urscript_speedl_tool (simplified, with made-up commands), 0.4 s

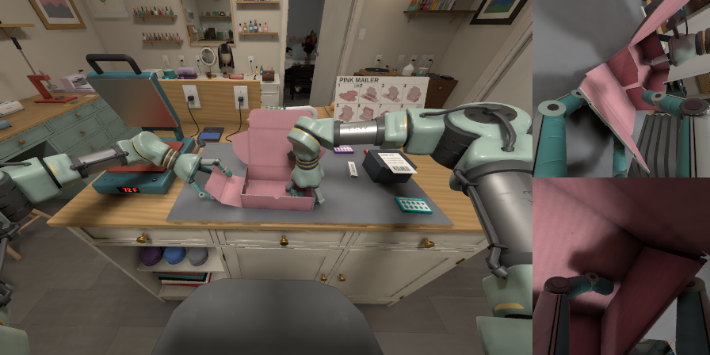R 139 434 407, 18 98 10, 98 -17 -8, 34, tips 0 -20 128, 24 15 132, -24 15 133. L -138 392 428, 85 52 -3, 52 -85 -5, 68, tips 0 40 143, 35 -25 145, -35 -24 143. Base. Head 1 41. Camera 1309, 0 66 75, 100 0 0

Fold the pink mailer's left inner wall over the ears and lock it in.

right: speedl(in_tool([0.000, 0.001, 0.000, 0.00, 0.00, 0.00]), a=5)
right: rq_move(186)
right: set_thumb([0.000, 0.000, 0.000])
right: set_index([0.000, 0.000, 0.000])
right: set_middle([0.000, 0.000, 0.000])
left: speedl(in_tool([-0.013, 0.091, 0.022, 0.07, 0.09, 0.18]), a=5)
left: rq_move(105)
left: set_thumb([0.000, 0.016, 0.005])
left: set_index([0.014, -0.006, 0.004])
left: set_middle([-0.019, -0.006, 0.007])
set_base([0.000, 0.001, -0.001])
set_head([0.00, 0.00])
